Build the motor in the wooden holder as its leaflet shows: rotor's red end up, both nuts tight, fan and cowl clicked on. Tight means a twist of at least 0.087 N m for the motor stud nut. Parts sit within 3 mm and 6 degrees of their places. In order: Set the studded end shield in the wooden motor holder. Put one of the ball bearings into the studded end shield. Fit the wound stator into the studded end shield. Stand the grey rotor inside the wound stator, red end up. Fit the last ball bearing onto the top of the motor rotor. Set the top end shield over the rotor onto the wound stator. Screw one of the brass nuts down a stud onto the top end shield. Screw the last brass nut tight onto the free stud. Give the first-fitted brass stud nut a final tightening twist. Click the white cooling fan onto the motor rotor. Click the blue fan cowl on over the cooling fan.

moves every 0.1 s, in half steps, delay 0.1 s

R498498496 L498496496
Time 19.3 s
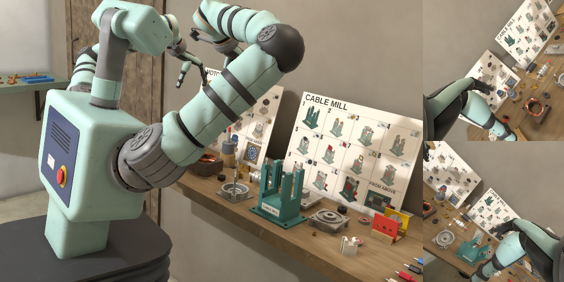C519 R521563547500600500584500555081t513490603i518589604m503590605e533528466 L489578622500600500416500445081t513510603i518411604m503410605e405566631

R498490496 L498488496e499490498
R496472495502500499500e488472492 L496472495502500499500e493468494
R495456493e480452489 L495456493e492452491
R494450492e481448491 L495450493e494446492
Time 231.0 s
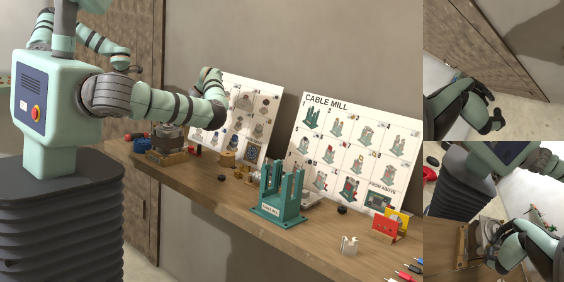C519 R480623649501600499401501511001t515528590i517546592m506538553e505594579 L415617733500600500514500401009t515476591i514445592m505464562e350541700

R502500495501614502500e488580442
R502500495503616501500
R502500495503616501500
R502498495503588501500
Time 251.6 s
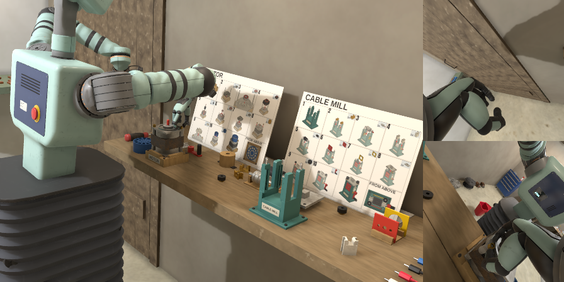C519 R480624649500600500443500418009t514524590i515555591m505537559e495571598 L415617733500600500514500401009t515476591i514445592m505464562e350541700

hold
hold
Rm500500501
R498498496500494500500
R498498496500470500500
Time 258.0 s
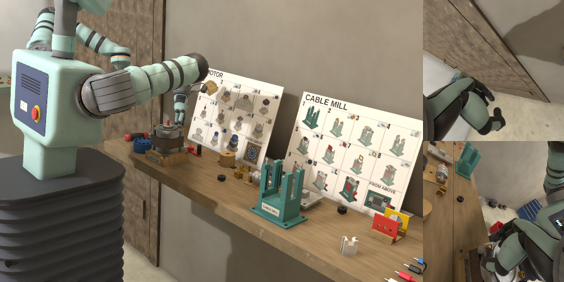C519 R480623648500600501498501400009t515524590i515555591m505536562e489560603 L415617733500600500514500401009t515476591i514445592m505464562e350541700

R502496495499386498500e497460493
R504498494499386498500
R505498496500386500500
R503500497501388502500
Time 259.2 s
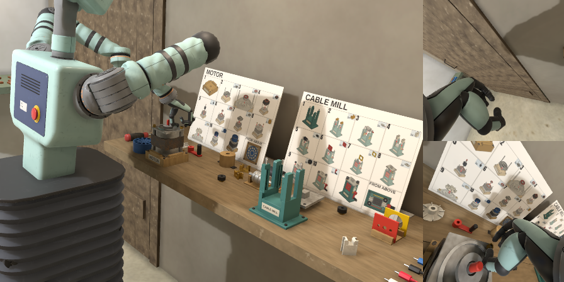C519 R481623648500600500597500524009t515524590i515555591m505536562e497544590 L415617733500600500514500401009t515476591i514445592m505464562e350541700

Rt500504500i500495500
hold
Rt500503500i501495500
Ri501495500
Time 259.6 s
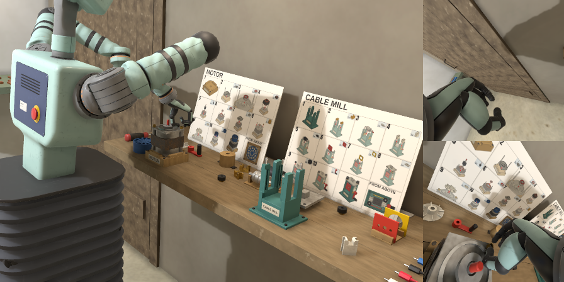C519 R481623648500600500597500523004t515527590i515551591m505536562e497544590 L415617733500600500514500401009t515476591i514445592m505464562e350541700

Ri501495500
Rt500502500i500495500
Rt500503500i499500500
Rt500503498i500496497
Rm500500499
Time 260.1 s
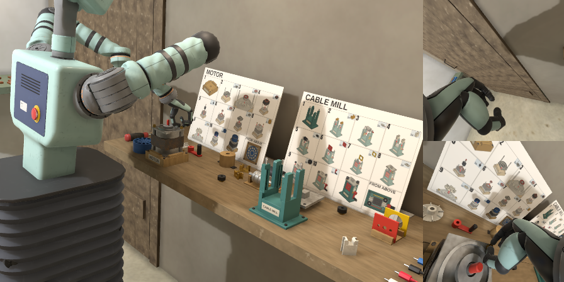C519 R481623648500600500597500523000t515529591i515548592m505536562e497544590 L415617733500600500514500401009t515476591i514445592m505464562e350541700

R500498496500508500500t500504498i501493497m500500498
R498498496500542500500t500505498
R498498496500580500500t500506498i501493497m500500498
R497498497500598500500t501507497m500500498e469528544
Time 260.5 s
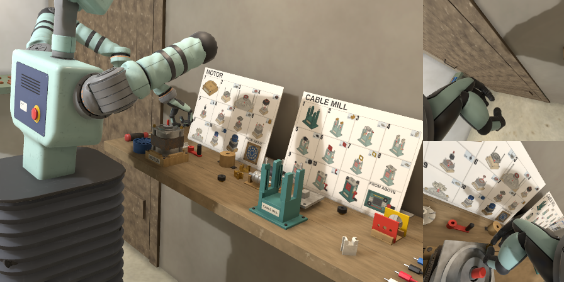C519 R481623648500600500600500501000t514529590i515547592m505536560e495545592 L415616733500600500514500401009t515476591i514445592m505464562e350541700

R497498497500600500500t502508496i502492495
R497500497500600500500
R497500497500602500500t503509495i502491495m500500499
R497500499500602500500
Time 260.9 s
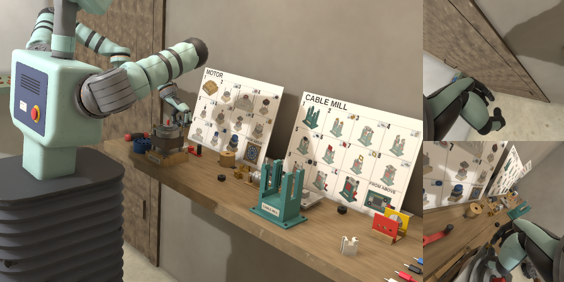C519 R480623648500600500573500432000t513529590i517547591m505536559e489550600 L415617733500600500514500401009t515476591i514445592m505464562e350541700

R497500499500600500500t503510495i500491495m500500499
R497500499500600500500e505550507
R498500501500594500500t505512494i501489493m500500499
R502500499500560500500
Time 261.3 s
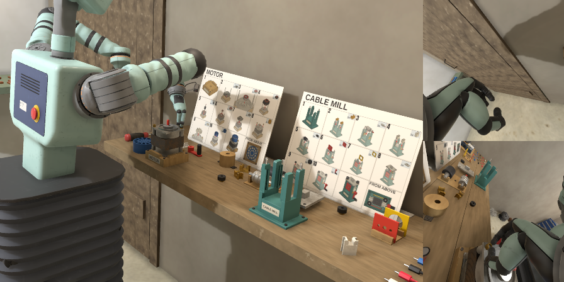C519 R479623648500600500506500400000t512529590i515547592m505536558e488559603 L415616733500600500514500401009t515476591i514445592m505464562e350541700

R503500497500522500500
Rt505513493i502488493m500501499
hold
Rt504511494i502490494m500500499
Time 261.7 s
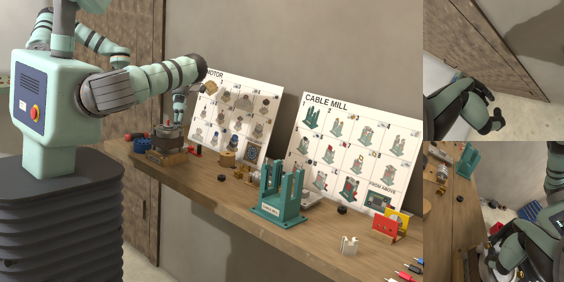C519 R479623648500600500489500401000t513529590i516547592m505537557e490562603 L414617733500600500514500401009t515476591i514445592m505464562e350541700

Rt501504498i500496498m500499500
R507500497t499500500i499500500m500499501
Rt499498500i499501500
Rt500497500i499502500
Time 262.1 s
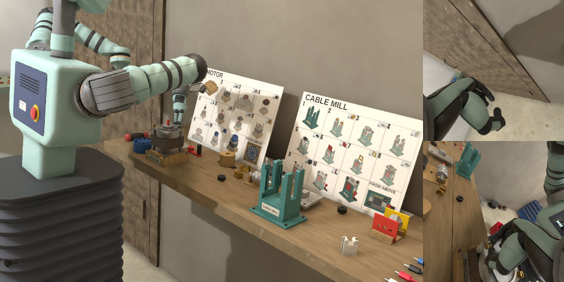C519 R479623648500600500489500401000t512529590i516547592m505536557e490562603 L415617733500600500514500401009t515476591i514445592m505464562e351541700

Rt500496500i499503500
Rt501495500i499507499m500500501
Rt501498500m500500502
Rt502499500
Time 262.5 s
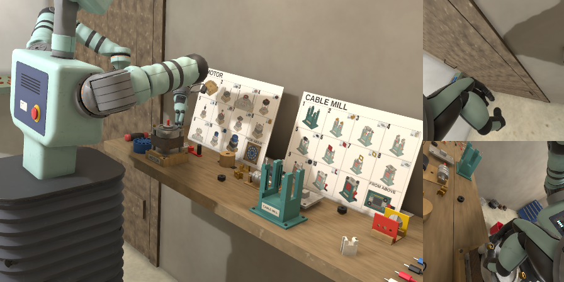C519 R480624648500600500488500401007t512525590i515552592m505536558e490562603 L415617733500600500514500401009t515476591i514445592m505464562e350541700

Ri500501500m500500504
hold
hold
R500500496500470500500
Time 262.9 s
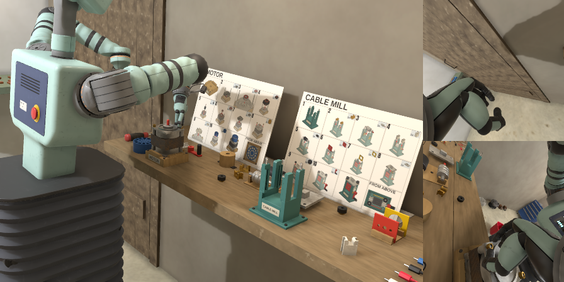C519 R480623648500600500489500401008t514525590i515554591m505536561e490562603 L415617733500600500514500401009t515476591i514445592m505464562e350541700

R500500496500442500500
R498498496502432499500
R500498496502430499500
R502500495500432500500
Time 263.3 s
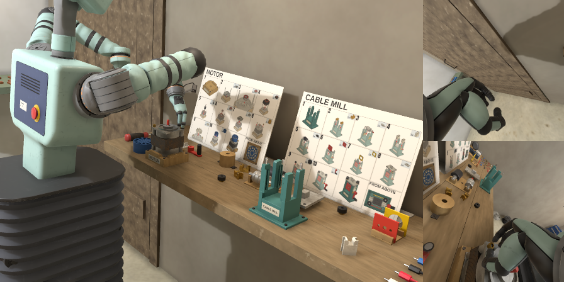C519 R480624648500600500530500405008t514524590i515554591m505536562e488558604 L415617733500600500514500401009t515476591i514445592m505464562e350541700

R502500495500436500500
R500498496500460500500e505496496
R498498496
hold
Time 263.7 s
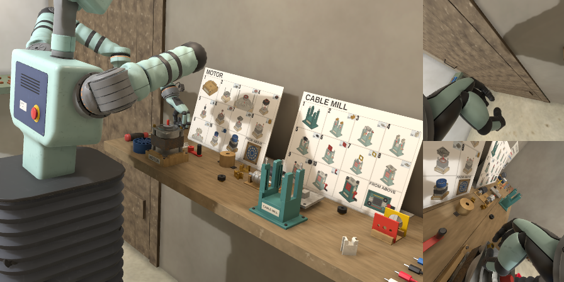C519 R480624648500600500563500423008t515525590i515554591m505536562e488554602 L415617733500600500514500401009t515476591i514445592m505464562e350541700

hold
Rt499504501i500496501
hold
Ri501495500
Rt500502500i501494499
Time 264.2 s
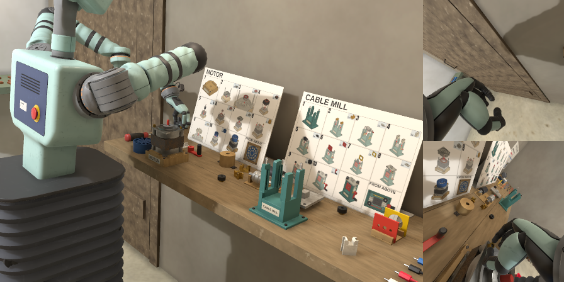C519 R480624648500600500563500422004t515528590i515552592m505536562e488554602 L415617733500600500514500401009t515476591i514445592m505464562e350541700

Rt500496500i501494500
Rt500497500i500499500
Rt500506496i501493495m500501499
Rt502516492i503486490m500500498
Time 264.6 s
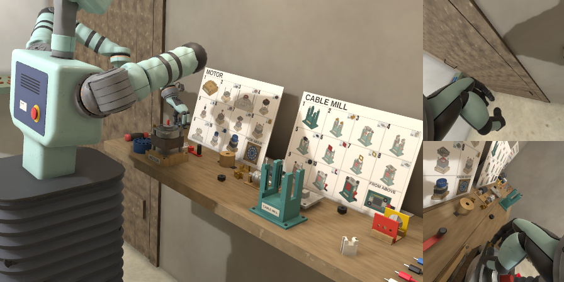C519 R480624648500600500563500422002t515527590i516548592m505536562e488554602 L415617733500600500514500401009t515476591i514445592m505464562e350541700

Rt503521487i505482485m500500497
Rt502516491i503485489
R499498498500516500500t502517491i504484489m500500497
R499498498500546500500t502519489i504482487
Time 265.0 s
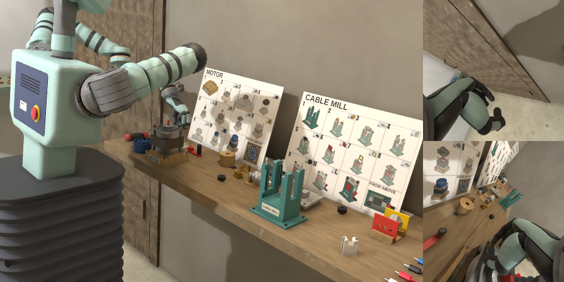C519 R480624648500600500561500421000t515529590i516547591m505536559e488554602 L415617733500600500514500401009t515476591i514445592m505464562e350541700

R497498499500564500500t502516491i503483489m500500497
R497498499500570500500i503484489
R497498497500572500500i503483488m500500497
R497500497500572500500t505519488i504481486
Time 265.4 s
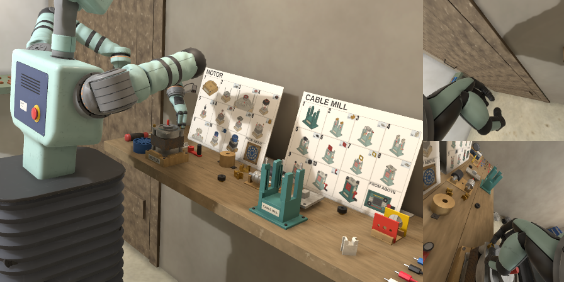C519 R480624648500600500518500402000t512529590i516548592m505536556e488558604 L415617733500600500514500401009t515476591i514445592m505464562e350541700

R499500498500556500500t506520487i504480484
R499500498500526500500t506520486m500501499
Rm500501499
hold
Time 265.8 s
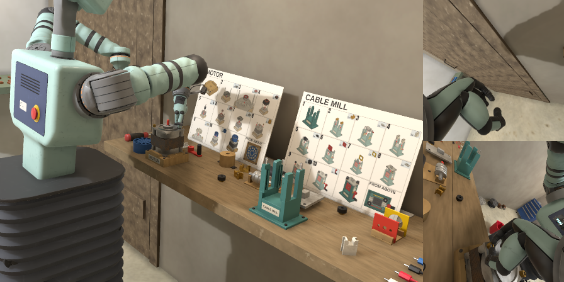C519 R479624648500600500486500401000t512529590i515547592m505537554e489563603 L415616733500600500514500401009t515476591i514445592m505464562e350541700

hold
Rt503511494i502489493
Rt500499500i500499500
Ri500501500
Rt499498500
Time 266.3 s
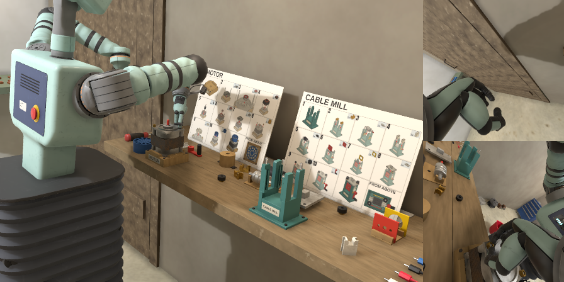C519 R479624648500600500486500401001t512529590i516548592m505537553e489563603 L415617733500600500514500401009t515476591i514445592m505464562e350541700

Rt500497500i499502500
R500498496t500497500i499503500
Rt501495500i499506499m500499504
Rt502498500m500500505
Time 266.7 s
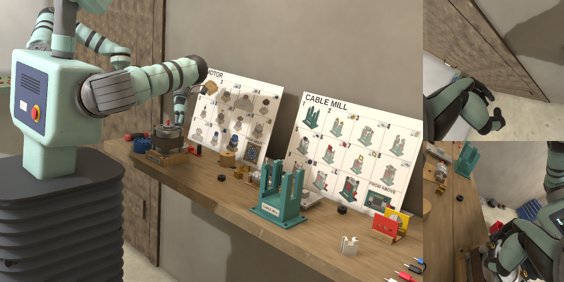C519 R480625648500600500486500401006t512526590i515551592m505537553e490563603 L415617733500600500514500401009t515476591i514445592m505464562e350541700

R498496496i500503500m500500505
Rm500500505
Rm500500504
Rt501500501m500500503
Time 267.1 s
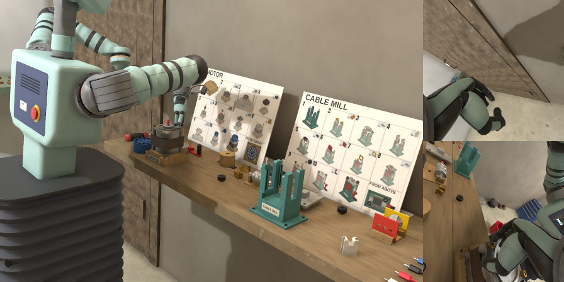C519 R479624648500600500486500401009t514525590i515555592m505537560e490563603 L415617733500600500514500401009t515476591i514445592m505464562e350541700

Rm500500502
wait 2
R500498496502474499500
R500498496502448499500
R500496496500438500500
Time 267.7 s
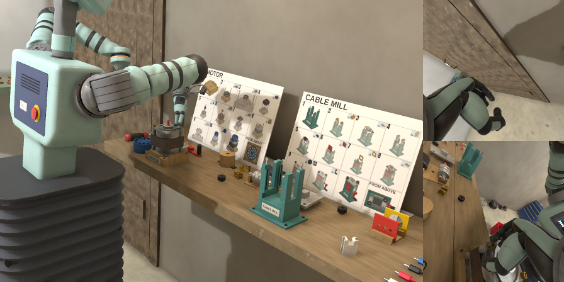C519 R480625648500600500494500400009t515524591i515555592m505537562e489562603 L415617733500600500514500401009t515476591i514445592m505464562e350541700

R500496496500438500500
R500496496500438500500e496480500
R500496496500442500500
R500498496500464500500
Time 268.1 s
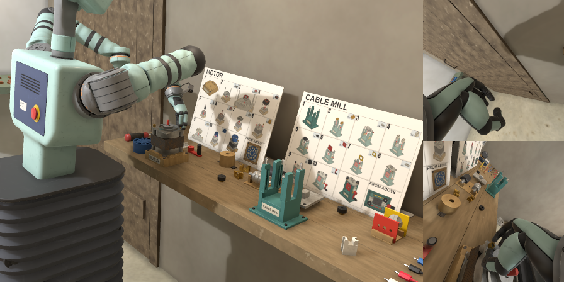C519 R480625648500600500541500409009t515524591i515555592m505537562e488556603 L415617733500600500514500401009t515476591i514445592m505464562e350541700

hold
R498498496
Rt499500500
Rt499502500i500497500
Rt499504500i500495500
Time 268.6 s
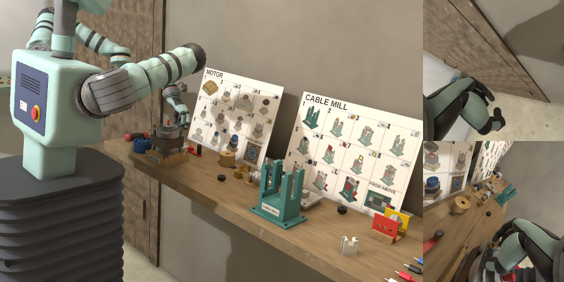C519 R480624648500600500555500416009t516525591i515555592m505537562e488554603 L415617733500600500514500401009t515476591i514445592m505464562e350541700

Ri500495500
Ri500494500
Ri501494500
Rt499497500i501494500
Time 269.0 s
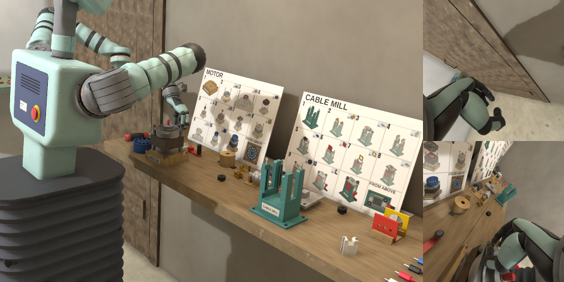C519 R480624648500600500555500416003t515528591i515550592m505537562e488554603 L415617733500600500514500401009t515476591i514445592m505464562e350541700

Rt500501498i501496497
Rt501511493i502489491m500500498
Rt502519489i504483486m500500497
Rt503519488i504482485
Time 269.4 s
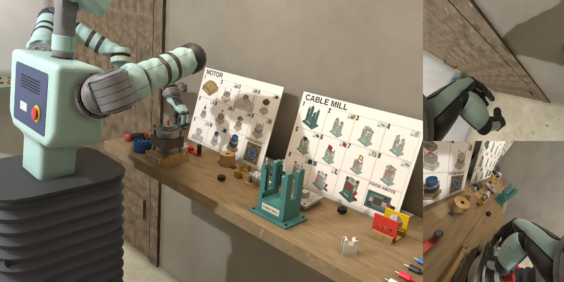C519 R480625648500600500554500416001t515528589i516547592m505537562e488555603 L415617733500600500514500401009t515476591i514445592m505464562e350541700

R499496498502504499500t503521488i503480485m500500497
R499496498502530499500m500500497
R497496499500558500500
R497498499500570500500t504521486m500500497
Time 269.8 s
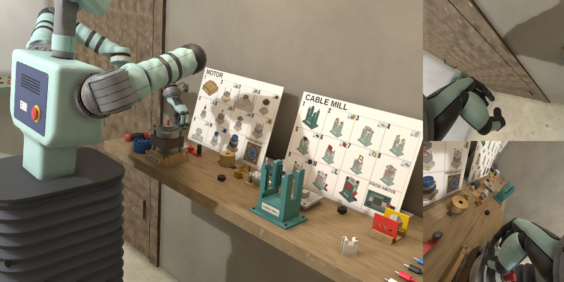C519 R480624648500600500546500411000t514529590i516547592m505537558e488555603 L415617733500600500514500401009t515476591i514445592m505464562e350541700

R497498499500572500500
R497498499500572500500
R497498499500568500500i505479483m500500498e515538494
R499498498500542500500
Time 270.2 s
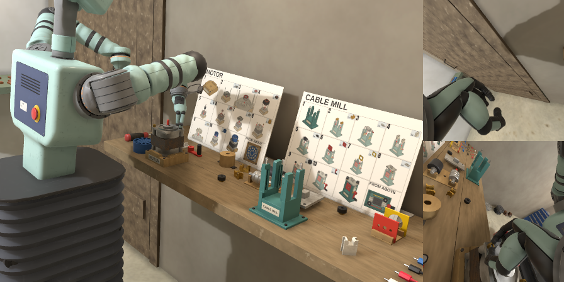C519 R480624648500600500494500400000t512529591i516547593m505537555e489561603 L415617733500600500514500401009t515476591i514445592m505464562e350541700

hold
Rm500501499
hold
Rt507519487i505481485m500501499
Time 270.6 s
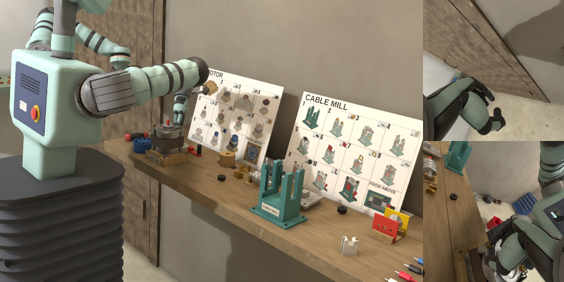C519 R479624648500600500476500403000t512529591i515547593m506538553e491565602 L415617733500600500514500401009t515476591i514445592m505464562e350541700

Rt506516490i504484488
Rt505513493i503486491
Rt501505498i501495498
Rt499500500i500501500
Rt500499500
Rt500497500i500502500
Rt501497500i500502500
Rt501494500i499507499m500499502
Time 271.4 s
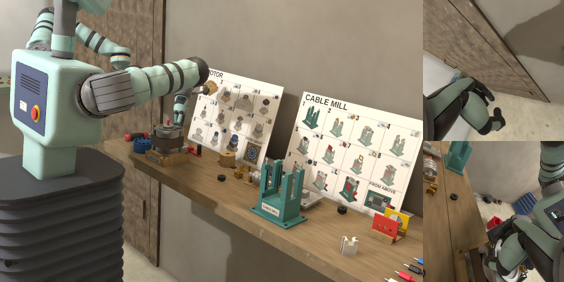C519 R480624648500600500476500403004t512527591i515549593m506538553e491565602 L415617733500600500514500401009t515476591i514445592m505464562e350541700

Rt501496500i499507499m500499505
Rt501498500i499504499
Rt502501500m500500505
Ri500499500m500500505
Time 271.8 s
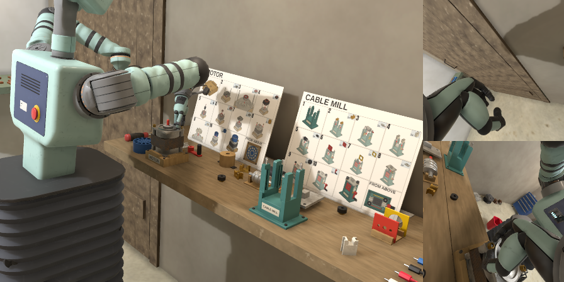C519 R480624648500600500476500403010t513523591i514555592m506537557e491565602 L415617733500600500514500401009t515476591i514445592m505464562e350541700

hold
Rm500500503
hold
hold
R500498496500474500500
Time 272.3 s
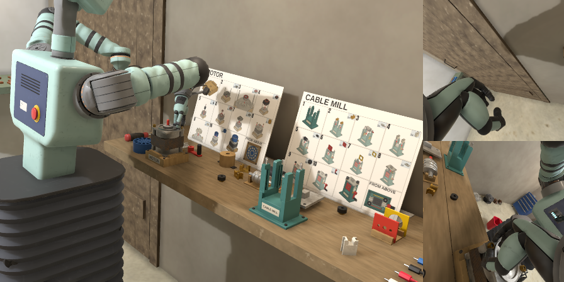C519 R480624648500600500476500403009t515525591i514555592m506537562e491565602 L415617733500600500514500401009t515476591i514445592m505464562e350541700

R500498496500448500500
R498496496500440500500
R500496496502440499500
R500496496502438499500
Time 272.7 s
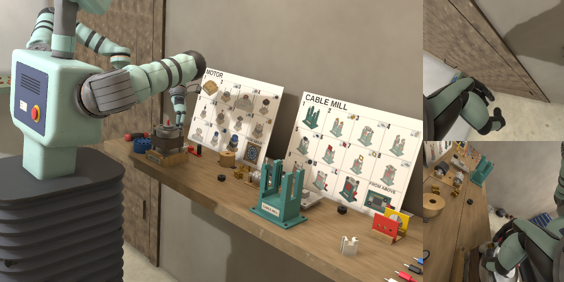C519 R480625648500600500513500401009t515525591i514555592m506537562e488560604 L415617733500600500514500401009t515476591i514445592m505464562e350541700

R500496496500442500500e497486499
R502498495500466500500
R500498496500490500500
hold
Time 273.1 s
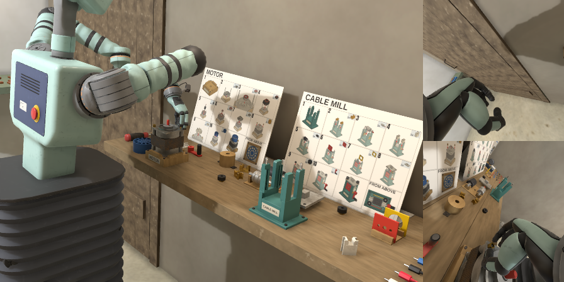C519 R480625648500600500545500411009t515525591i514555592m506537562e488556603 L415617733500600500514500401009t515476591i514445592m505464562e350541700

R499498498500500500500
hold
Rt500502500i500497500
Rt500504500i501495500
Ri501494500
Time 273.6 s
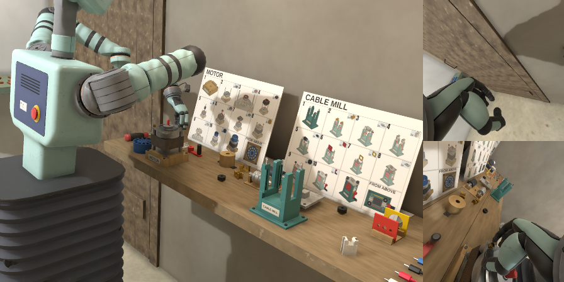C519 R480625648500600500545500411008t515525591i515554592m506537562e488556603 L415617733500600500514500401009t515476591i514445592m505464562e350541700

Ri501494500
Rt500502500i501494500
Ri500499500
Rt500505497i501492495m500500499
